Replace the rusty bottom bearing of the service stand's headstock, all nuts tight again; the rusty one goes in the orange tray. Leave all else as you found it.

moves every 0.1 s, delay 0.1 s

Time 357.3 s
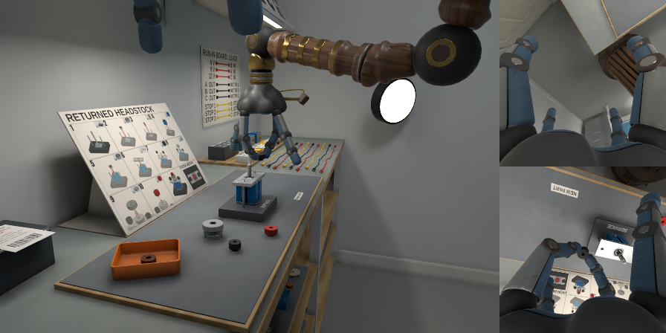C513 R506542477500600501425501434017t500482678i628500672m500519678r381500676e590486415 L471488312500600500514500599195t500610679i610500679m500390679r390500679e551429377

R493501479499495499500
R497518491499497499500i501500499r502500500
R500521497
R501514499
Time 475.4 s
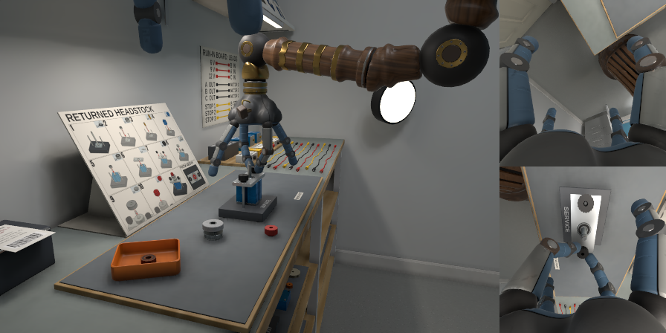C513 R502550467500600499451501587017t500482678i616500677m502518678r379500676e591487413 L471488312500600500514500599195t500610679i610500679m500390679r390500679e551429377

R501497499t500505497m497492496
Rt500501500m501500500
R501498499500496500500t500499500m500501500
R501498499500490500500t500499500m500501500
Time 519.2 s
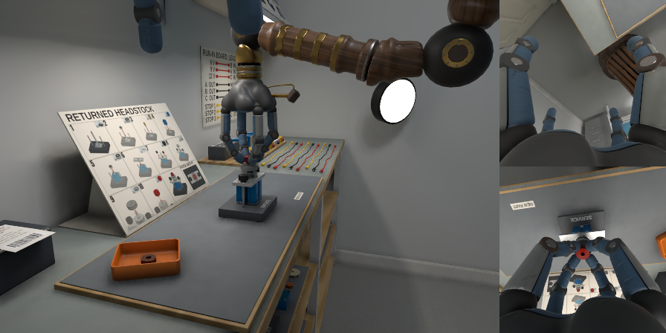C513 R499541457500600500403500475022t500479679i521500679m501521679r479500679e591487411 L471488312500600500514500599195t500610679i610500679m500390679r390500679e551429377

R500498499500547500500
R500499499500546500500
R501498499500546500500i487503493m498489494r512497494
R501498499500547500500
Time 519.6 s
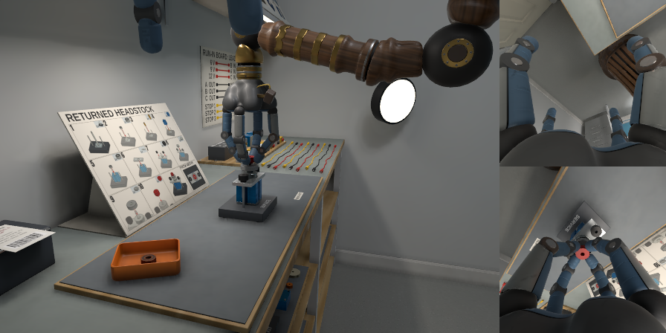C513 R499541457500600499411501545022t500479679i521500679m500521678r479500679e591487411 L471488312500600500514500599195t500610679i610500679m500390679r390500679e551429377

R501499499500547500500
R501498499500546500500
R501498499500546500500
R501499499501547501500
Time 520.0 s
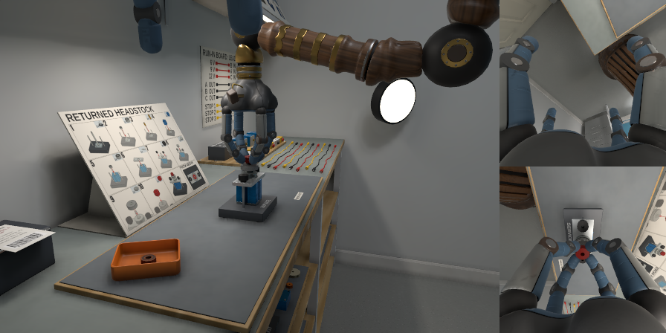C513 R499541457500600499463501593022t500479679i520500679m500521678r479500679e591487411 L471488312500600500514500599195t500610679i610500679m500390679r390500679e551429377

R501499499501547501500
R501498499500547500500
R501498499500547500500
R501499499500546500500
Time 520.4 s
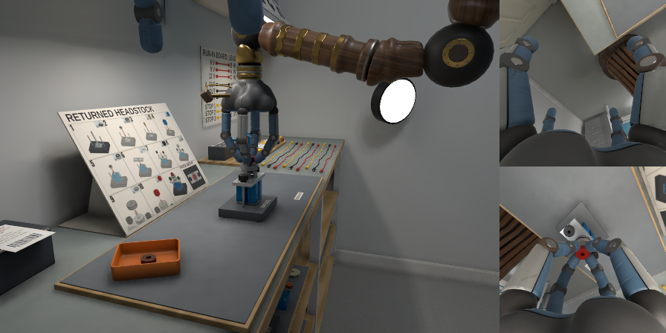C513 R499541457500600500534500594022t500479679i520500679m500521678r479500679e591487411 L471488312500600500514500599195t500610679i610500679m500390679r390500679e551429377

R501498499500546500500
R501498499500547500500
R501499498501547500500
R501499498501546500500i488503494r513497493
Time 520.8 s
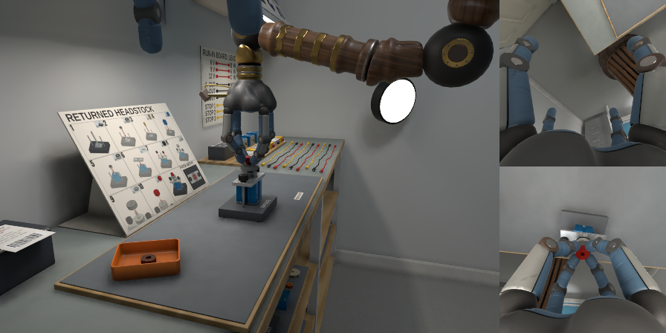C513 R499542457500600500587500549022t500479679i520500679m500521678r479500679e591487411 L471488312500600500514500599195t500610679i610500679m500390679r390500679e551429377

R501498499500540501500
R501498499500523501500
hold
Rt500507497i489503495m499490495r512497494
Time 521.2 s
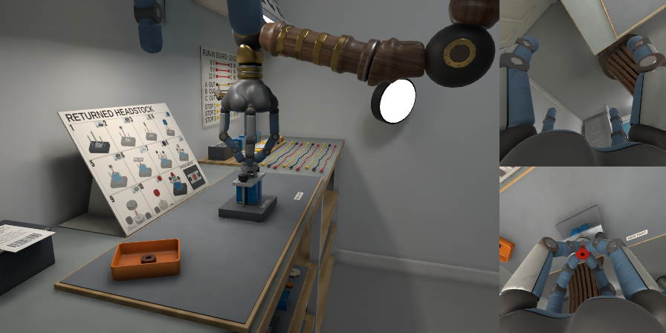C513 R499542457499600500600501504022t500479679i520501679m500521678r479500679e592487410 L471488312500600500514500599195t500610679i610500679m500390679r390500679e551429377

Rt500505498i492503496m499492497r509497496
Rt500504498i495502497m500495498r506498497
Rt500501499i498500499m500498499r502500499
R501499499500499500500t500499500i500499500m500500499r499500500
R501499499500495500500t500499500i501499500m500501500r499500500
R501499498500487500500t500498500i502500500m500502500r498500500
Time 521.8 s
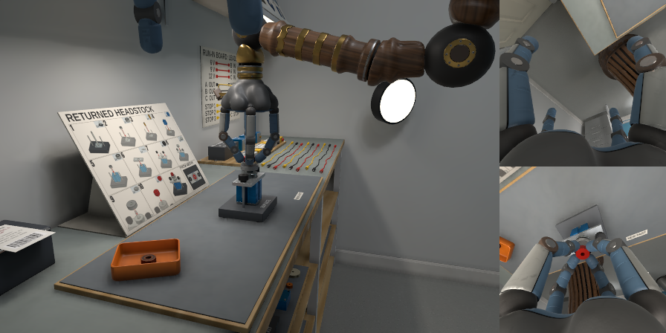C513 R499541457499600500600501505025t500478679i521501679m500522679r478499679e592487410 L471488312500600500514500599195t500610679i610500679m500390679r390500679e551429377

R501499498500472500500t500498499i503500499m500502499r498500499
R501499499500459500500t500497499i503500499m500503499r497500499
R501499499500454500500t500498500m500502500
R501499499500453500500i502499500r498501500
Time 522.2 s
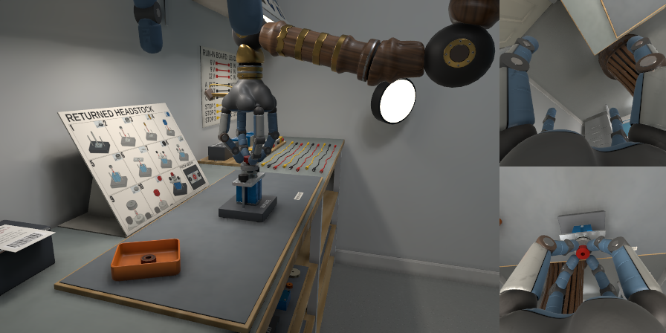C513 R499541457500600500590501543030t500475678i524501679m500525678r476499678e592487410 L471488312500600500514500599195t500610679i610500679m500390679r390500679e551429377

R500499499500453500500
R500499499500453500500
R501499499500453500500
R501499499500454500500
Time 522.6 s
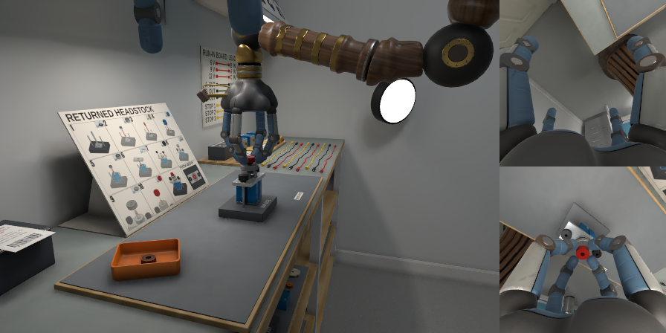C513 R499541457500600499547501588032t500474679i526500679m500526679r474500678e591487411 L471488312500600500514500599195t500610679i610500679m500390679r390500679e551429377

R501499499500454500500
R501499499500453500500
R501499498500453500500
R501499498500454500500
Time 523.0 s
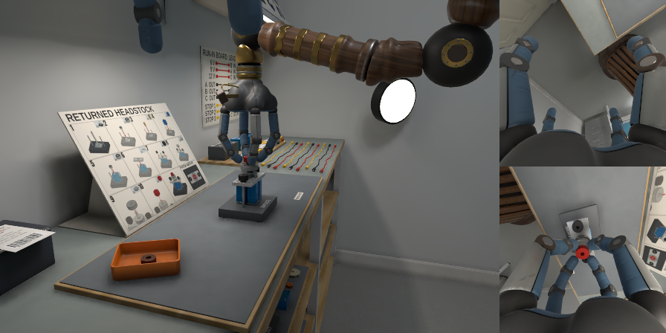C513 R499541457500600499468501595032t500474679i526500679m500526679r474500678e591487411 L471488312500600500514500599195t500610679i610500679m500390679r390500679e551429377

R501499499500454500500
R501499499500453500500
R501499499500453500500
R501499499500454500500
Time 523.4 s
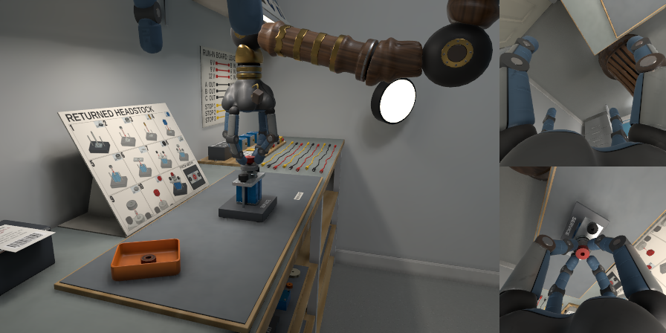C513 R499541457501600499418501558032t500474679i526500679m500526679r474500678e591487411 L471488312500600500514500599195t500610679i610500679m500390679r390500679e551429377

R501499499500454500500
R501499499500453500500
R501499499500453501500
R501498498500454501500
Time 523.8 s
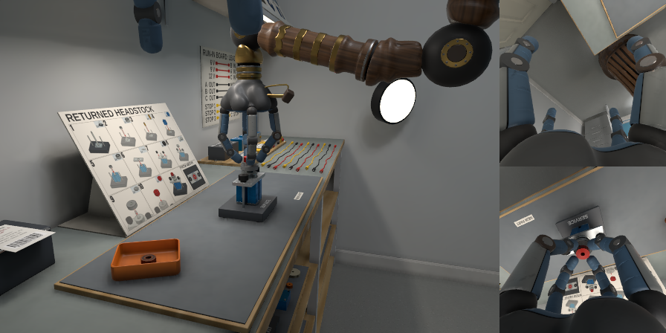C513 R499542457501600499402501480032t500474679i526500679m500526679r474500678e591487411 L471488312500600500514500599195t500610679i610500679m500390679r390500679e551429377

R501498498501454500500
R500499499501453500500
R500499499500453500500
R501499499500454500500
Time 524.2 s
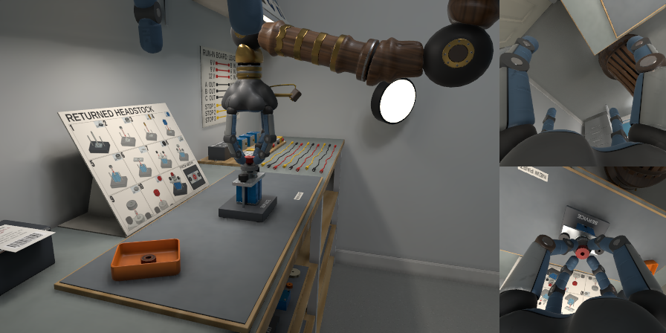C513 R499541457500600500440500420032t500474679i526500679m500526679r474500678e591487411 L471488312500600500514500599195t500610679i610500679m500390679r390500679e551429377

R501499499501454500500
R501499499501453500500
R501499499500453500500
R501499499500454500500
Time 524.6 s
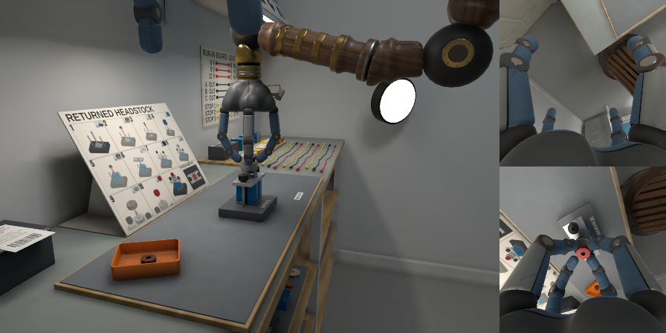C513 R499541457500600500507500400032t500474679i526500679m500526679r474500678e592487411 L471488312500600500514500599195t500610679i610500679m500390679r390500679e551429377

R501499499500463500500
R501499499500481500500
hold
hold
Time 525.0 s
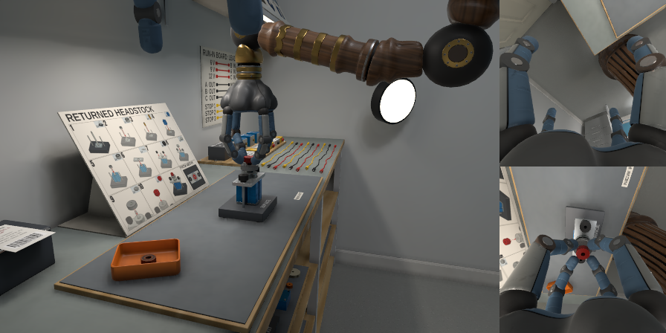C513 R499541457500600500555500417032t500474679i526500679m500526679r474500678e591487411 L471488312500600500514500599195t500610679i610500679m500390679r390500679e551429377

Rt500502500i498500500m500498500r501500500
Rt500505500i495500500m500495500r504500500
R501499498500501501500t500505500
R501499499500502501500t500505500i495500500m500495500r504500500
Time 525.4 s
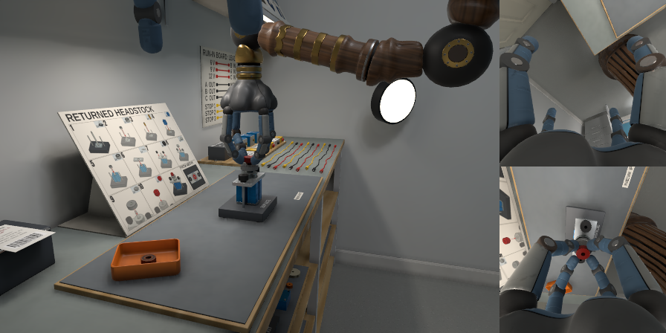C513 R499541457500600500556500417026t500478679i523500679m500523679r476500679e592487411 L471488312500600500514500599195t500610679i610500679m500390679r390500679e551429377

R501499499500505500500t500501500i495500500m500495500r505500500
R501499499500511500500i500500499m500500499
R501499499500525500500t500502499i498500499m500498499r501500500
R501499499500539500500t500505498i493501497m500493497r504500498
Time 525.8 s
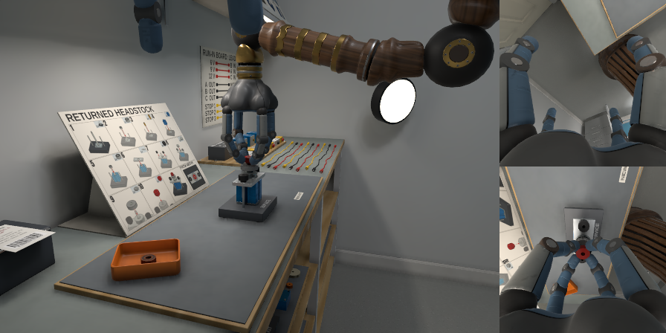C513 R499541457500600500544500410024t500479679i522499679m500522679r479500679e592487411 L471488312500600500514500599195t500610679i610500679m500390679r390500679e551429377

R501499499500546500500t500508496i488501495m500488495r509499495
R501499499500547500500t500510495i486501493m499486493r512499493
R501499499500546500500
R501499498500546500500r511499494
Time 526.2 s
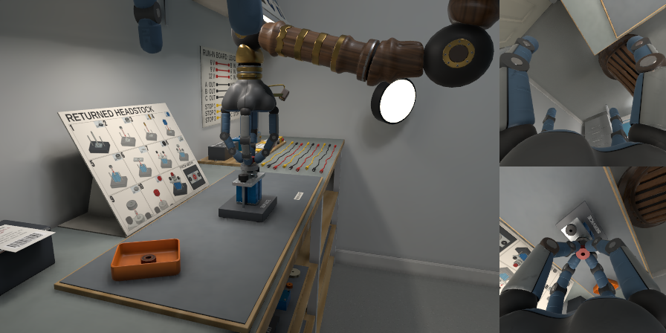C513 R499541457500600500485500401021t500480679i520500679m500521679r480500679e592487411 L471488312500600500514500599195t500610679i610500679m500390679r390500679e551429377

R500499498500547500500
R500499499500547500500
R500499499500547500500
R501499499500547500500
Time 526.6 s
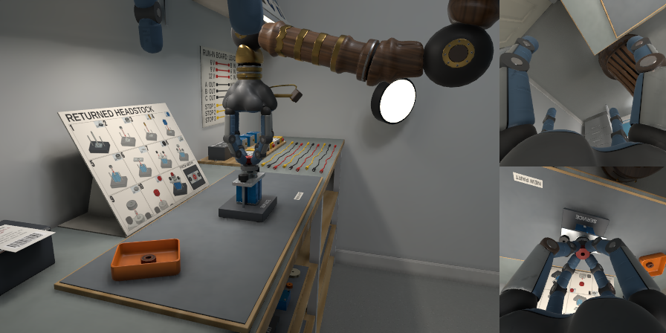C513 R499542457500600500418500443021t500480679i520500679m500520679r480500678e592487411 L471488312500600500514500599195t500610679i610500679m500390679r390500679e551429377

R501499499500546500500
R500499499500546500500
R500499499500547500500
R501499499500547500500
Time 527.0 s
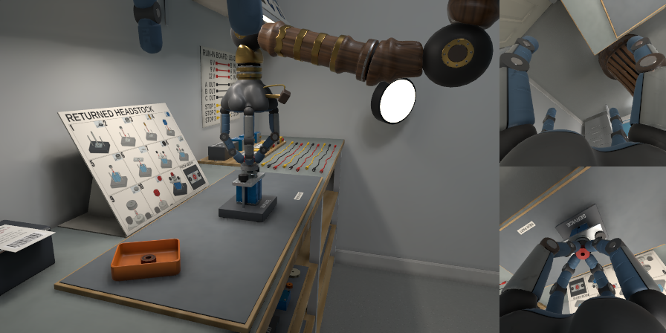C513 R499542457501600500401501511021t500480679i520500679m500520679r480500678e591487411 L471488312500600500514500599195t500610679i610500679m500390679r390500679e551429377

R501499499500546500500
R500499499500546500500
R501499499500547500500
R501499499500547501500
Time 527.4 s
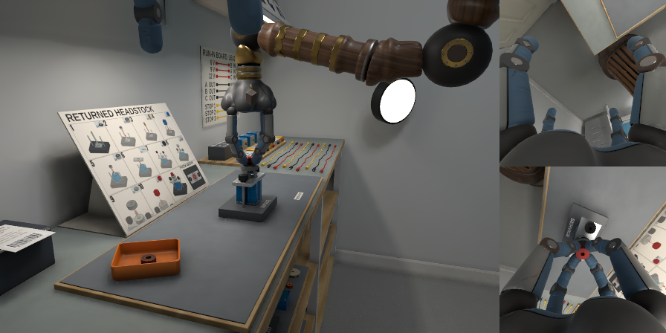C513 R499542457501600499432501574021t500480679i520500679m499520679r480500678e591487411 L471488312500600500514500599195t500610679i610500679m500390679r390500679e551429377

R501499499501547501500
R501499499500546500500
R501499499500546500500
R501499499500547500500
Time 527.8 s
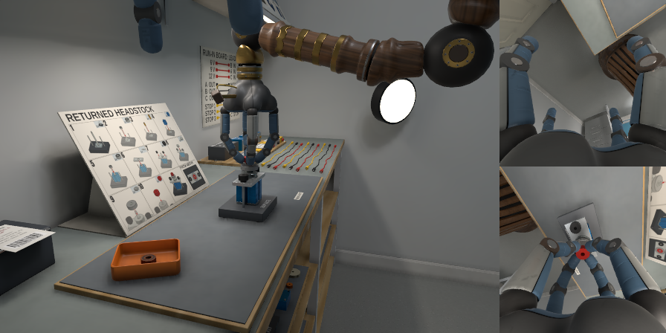C513 R499542457500600499489501599021t500480679i520500679m500520679r480500678e592487411 L471488312500600500514500599195t500610679i610500679m500390679r390500679e551429377

R501499499500547500500
R501499499500547500500
R501499499500546500500
R501499499501546500500i488500494m501488494
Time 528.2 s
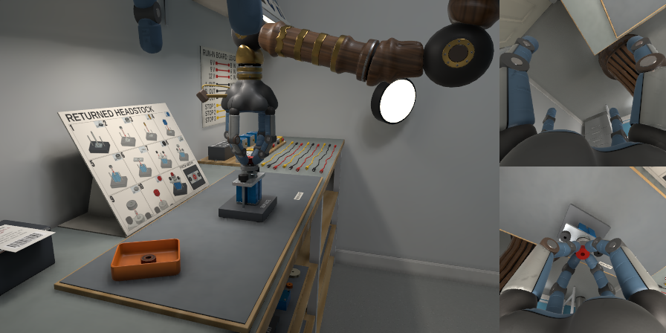C513 R499542457500600499565501576021t500480679i520500679m499520679r480500678e592487411 L471488312500600500514500599195t500610679i610500679m500390679r390500679e551429377

R501499499501547500500
R501499499500547500500
R501499499500541501500
R501499499500523500500
